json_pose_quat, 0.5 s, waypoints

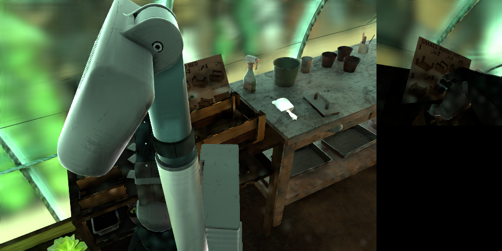R 143 -626 196, 20 -17 -96, -16 -98 14, 35, tips 15 22 124, 24 72 126, 7 72 125. Base. Camera -129 412 908, 16 -77 -62, -99 -13 -10
{"arm": {"position": [0.143, -0.626, 0.196], "rotation": [0.078, 0.988, -0.071, 0.108], "gripper": 0.035, "thumb": [0.015, 0.022, 0.124], "index": [0.024, 0.072, 0.126], "middle": [0.007, 0.072, 0.125]}, "base": [0.000, 0.000, 0.000]}

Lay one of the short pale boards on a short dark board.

{"arm": {"position": [0.189, -0.604, 0.199], "rotation": [0.065, 0.955, -0.175, 0.230]}, "base": [0.000, 0.000, 0.001]}
